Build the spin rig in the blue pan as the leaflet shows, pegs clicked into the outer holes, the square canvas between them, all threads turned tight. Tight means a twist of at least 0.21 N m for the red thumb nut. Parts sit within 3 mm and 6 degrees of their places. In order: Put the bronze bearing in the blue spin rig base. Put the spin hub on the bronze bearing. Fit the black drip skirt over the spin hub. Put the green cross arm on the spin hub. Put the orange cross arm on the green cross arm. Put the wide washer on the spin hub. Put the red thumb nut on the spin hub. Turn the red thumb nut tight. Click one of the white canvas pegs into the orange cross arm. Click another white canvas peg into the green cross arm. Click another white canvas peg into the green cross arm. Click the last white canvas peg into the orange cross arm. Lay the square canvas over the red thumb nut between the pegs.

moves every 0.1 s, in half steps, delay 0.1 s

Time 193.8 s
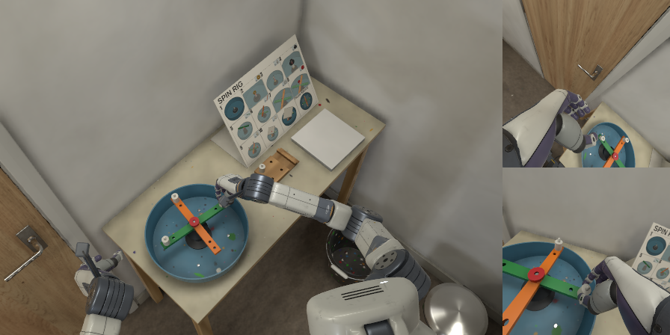C558 R476829426476596488447498585006t514533624i516561625m507545563r490544556l478542551e579808394 L416754351518564575590458514040t515481624i521426625m504425625r488425622l472423609e422726237

R507528504t506536482i507464481
R502512500t505529488i506471487m500500499r500500499l501500499
R493500505501494496500t505531486i506469485
R485492511499484494500t505535484i507466482
R482490517501478494500t505536482i507464481
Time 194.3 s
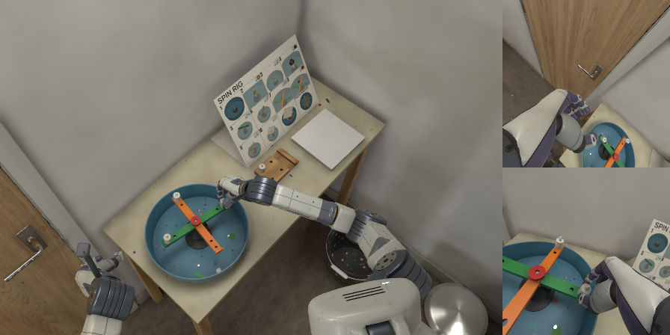C558 R477832426474596488446496584006t515533624i515562625m507545562r490544555l478542550e581809393 L417753351518564575590458514040t515481624i521426625m504425625r488425622l472423609e422726237

R485494515500478498500t503528489i505472488
R492498511500484500500t501513496i502487496
Rt500499500i499500500
Rt500497500i499502500
Rt500496500i499504500
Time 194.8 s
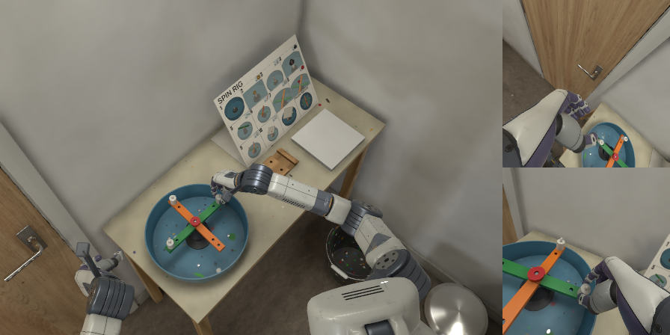C558 R474830429478596484434497575007t515531624i516562626m507545562r490544555l478542550e578806397 L416754351518564575590458514040t515481624i521426625m504425625r488425622l472423609e422726237

Rt500491499i500510499m500500503r500499502l500500502
R500500500t500491500m500499504r500498506l500499503
Rt500495500i500505500m500499509r500498504l501497506
Rm500498508r500498506l500498503
Rm499499507r500500504l501498505
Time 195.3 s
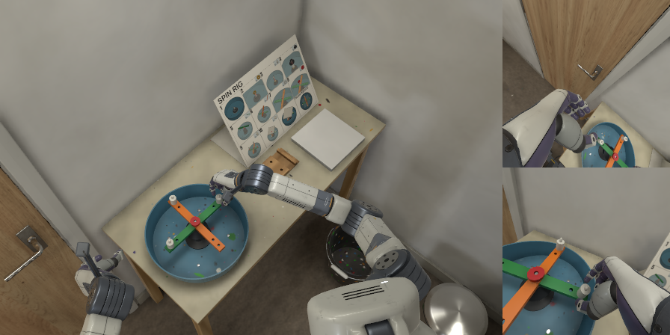C558 R474830429478596484434497575022t515521624i515572625m507544566r490542560l478541553e579806397 L416754351518564575590458514040t515481624i521426625m504425625r488425622l472423609e422726237

Ri500499500m499500504l500499504
Rr500500502
Rr500500502
R500498500
R500486500r500499501
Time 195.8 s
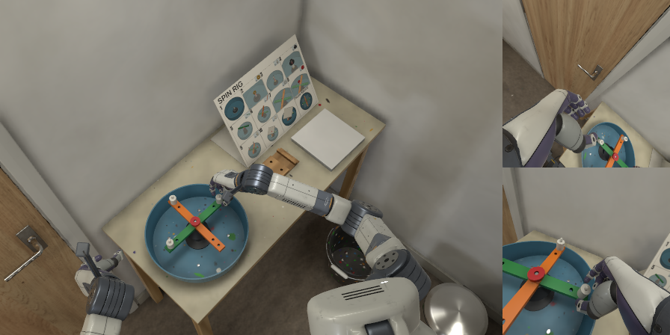C558 R474830429478596484434497575021t515522624i515572626m506543573r490541565l478539559e578806397 L416754351518564575590458514040t515481624i521426625m504425625r488425622l472423609e422726237

R500468500r500499501
R512458513
R527456528500502500500
R547474549498504502500
R564496566
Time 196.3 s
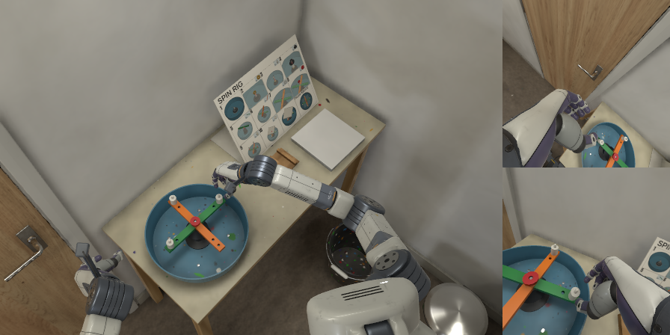C558 R477822433478596485435497576021t515522624i515572626m506543574r490540566l478539559e580803399 L416754351518564575590458514040t515481624i521426625m504425625r488425622l472423609e422726237

R574514577496504501500
R576524577496504501500
R574532575497504504500
R571538572497504504500
R571546572498504502500
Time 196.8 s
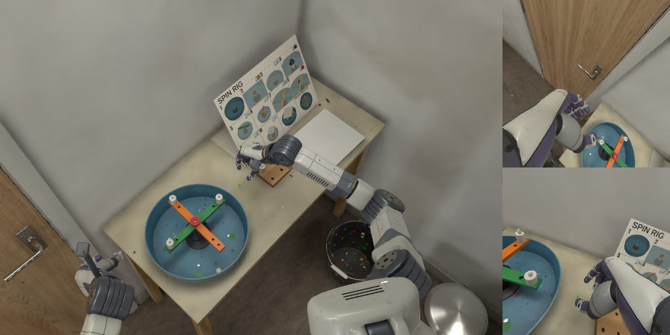C558 R496827453475595482437498578021t515522624i515572626m506543574r490540566l478539559e593799401 L416754351518564575590458514040t515481624i521426625m504425625r488425622l472423609e422726237

R567552569498504502500
R557556559498504502500
R544556546498504502500
R525546526
R510530510500502500500
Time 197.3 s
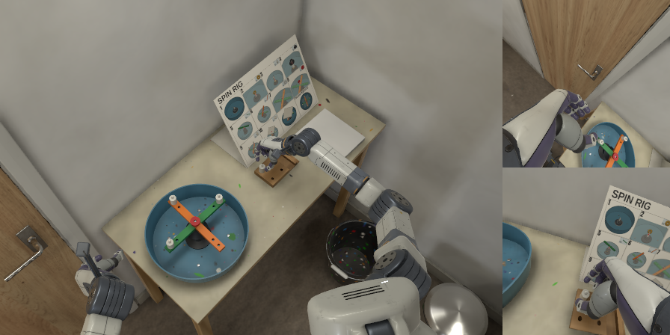C558 R511841468473594480440500580021t515522624i515572626m506543574r490540566l478539559e598798401 L417754351518564575590458514040t515481624i521426625m504425625r488425622l472423609e422726237

R502512502
R500504500
hold
hold
R495512513
R493526525
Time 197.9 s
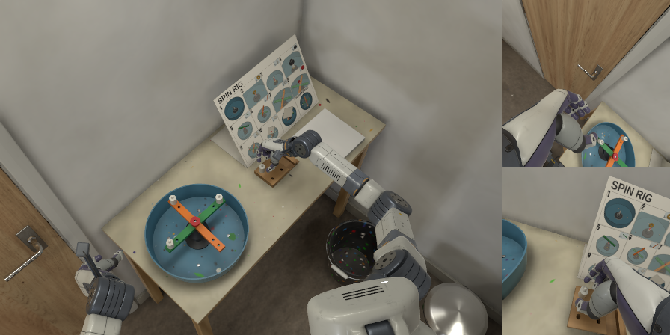C558 R512843469473594481440499580021t515522624i515572626m506543574r490540566l478539559e597799400 L417754351518564575590458514040t515481624i521426625m504425625r488425622l472423609e422726237

R493536523
R496538511t500504500i500494500
R500536502
R502530500t500504500i500494500
R502520500t499504500i500494500
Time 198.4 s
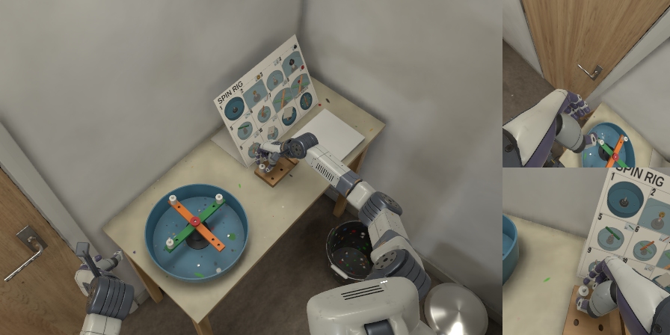C558 R510852472473594480440499580015t516525624i515567626m506543574r490540566l478539559e591801400 L416754351518564575590458514040t515481624i521426625m504425625r488425622l472423609e422726237

Ri500494500
Rt499503500i500494500
Rt500504500i500493499
Rt501507498i501491497
Rt503521493i504478491m500500498r500500498l501501498
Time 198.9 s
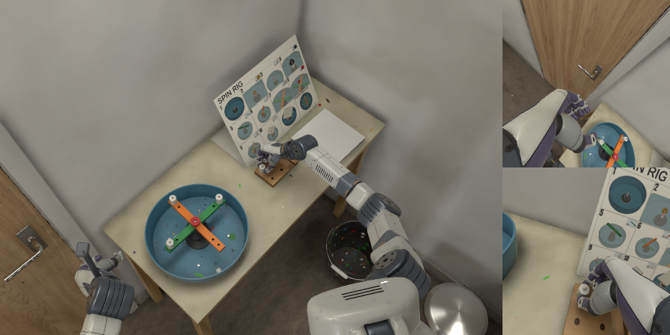C558 R510854472473594481440499580009t515528625i515561626m506543574r490540566l478539559e590802400 L416754351518564575590458514040t515481624i521426625m504425625r488425622l472423609e422726237

Rt505534485i507467483m500500497r500500497
Rt505538482i507465480l501501497
R500496500i508464480m500500497r500500497
R500480500m500500497r500500497l500500498
R500462498t505536483m500500497l500500498
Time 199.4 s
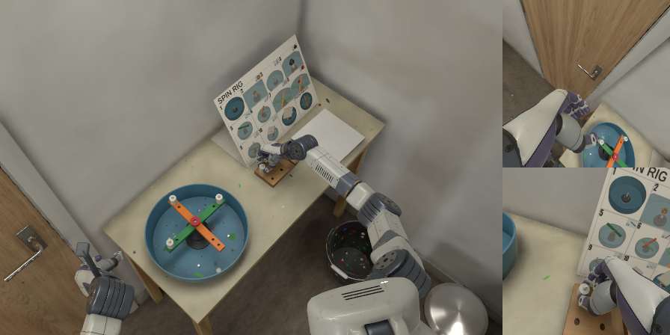C558 R510854472473594481440499580006t515530624i516560625m506544570r490540562l479540556e590801400 L416754351518564575590458514040t515481624i521426625m504425625r488425622l472423609e422726237

R497448495500498500500m500500497r500500497l500500498
R493442486e520480512
R483432464500494500500m500500497r500501497l500501498
R473430441500490500500
R467436424498488500500m500500497l500501498
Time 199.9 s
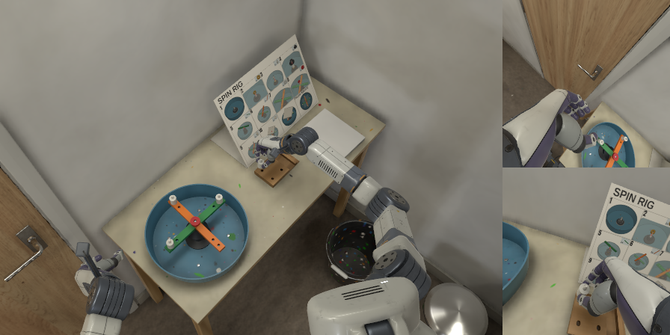C558 R508839467474594480438499578006t515531624i516560625m506544566r491541558l479541553e595798402 L416754351518564575590458514040t515481624i521426625m504425625r488425622l472423609e422726237

R464444417498488500500r499501498
R461452414500488500500
R459458412500488500500m500501498r499501499l500501499
R458462407498488500500
R458466407498488500500
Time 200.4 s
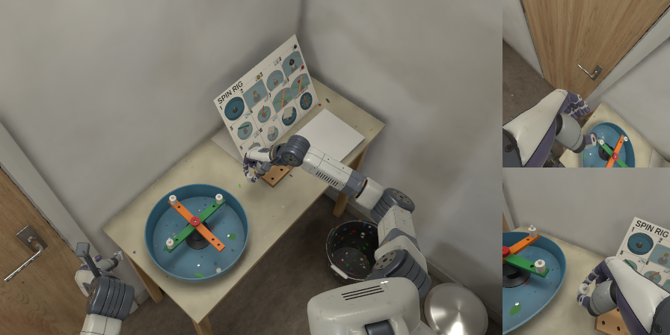C558 R498825445476595478430499571007t515531624i516560625m506545563r490542556l478542551e599797401 L416754351518564575590458514040t515481624i521426625m504425625r488425622l472423609e422726237

R456470407500488500500
R457474405500488500500
R455478405498488500500
R455482405498488500500
R455486403500488500500
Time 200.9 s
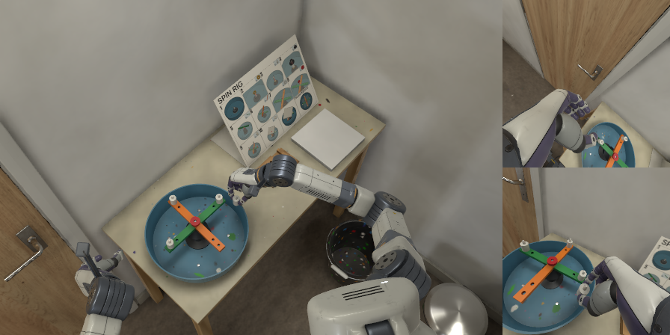C558 R487818420479595475423500564007t515531624i516560625m506545562r490542556l478542551e594800400 L416754351518564575590458514040t515481624i521426625m504425625r488425622l472423609e422726237

R457494401500488500500
R457506405500488500500
R459518412498488500500
R471536435
R482546461500496502500
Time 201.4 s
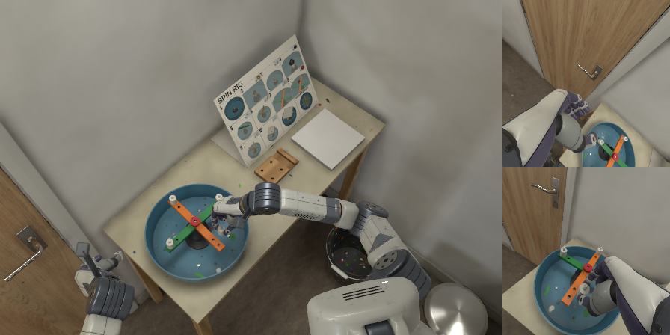C558 R476819395482595473417500555007t515531624i516560625m506545562r490542556l478542551e583806397 L416754351518564575590458514040t515481624i521426625m504425625r488425622l472423609e422726237

R493538484
R499522496
R502510500
R500504500
hold
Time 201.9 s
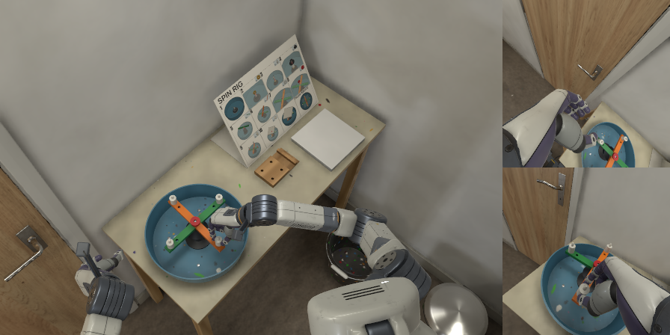C558 R475826392481594473416499555007t515531624i516560625m506545562r490542556l478542551e583810393 L417754351518564575590458514040t515481624i521426625m504425625r488425622l472423609e422726237

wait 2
R498504502500500498500
R495508503502500498500
R495510503
R500512502
R502512500
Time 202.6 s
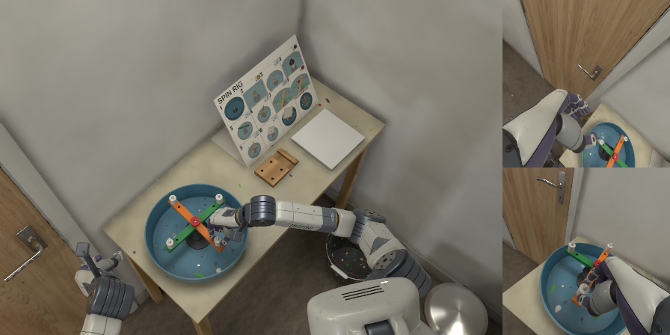C558 R474828392482595474416499555007t515531624i516560625m506545562r490542556l478542551e582810393 L416754351518564575590458514040t515481624i521426625m504425625r488425622l472423609e422726237

R502512500
R500512500502500500500
R500512500502500502500
hold
R500506502
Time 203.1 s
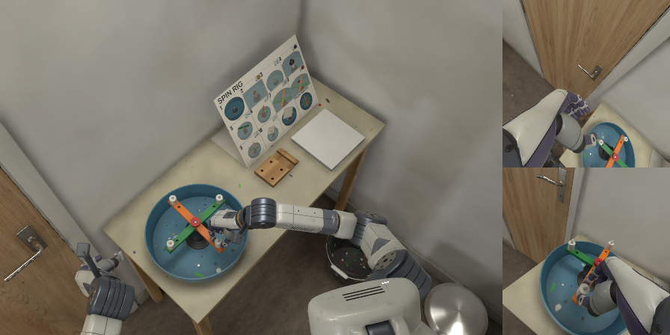C558 R474830392481595474416498554007t515530624i516560625m506545562r490542556l478542551e583811392 L417753351518564575590458514040t515481624i521426625m504425625r488425622l472423609e422726237

hold
hold
R500512500504500503500
R502518498505500505500
R504524499505500507500
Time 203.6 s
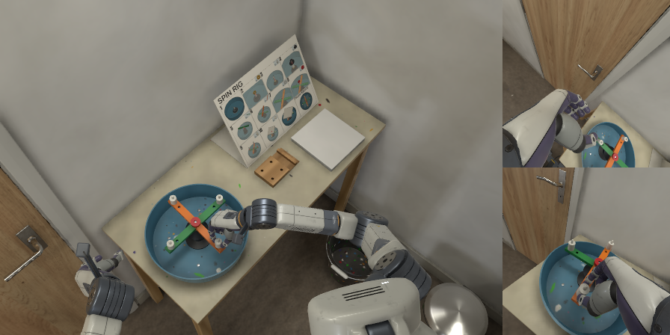C558 R474831392480595475416497554007t515530624i516560625m506545562r490542556l478542551e584811391 L417753351518564575590458514040t515481624i521426625m504425625r488425622l472423609e422726237

R504528499505500507500
R502530500503500505500
R500530500502500502500
hold
R502522502
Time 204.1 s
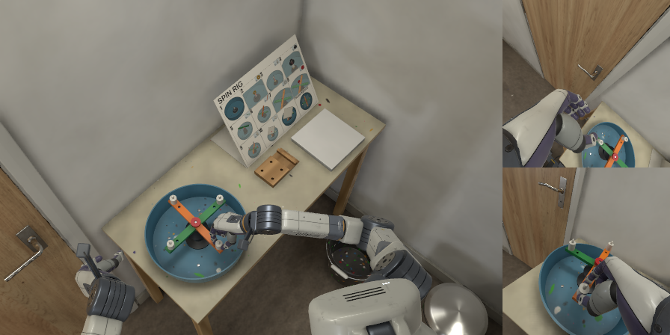C558 R475833392474594478417489554007t516531624i516560625m506545562r490542556l478542551e588813389 L417753350518564575590458514040t515481624i521426625m504425625r488425622l472423609e422726237

R497508504496502491500
R495492505493500484500
R493482505493500486500
R495476503496500491500
R498480500
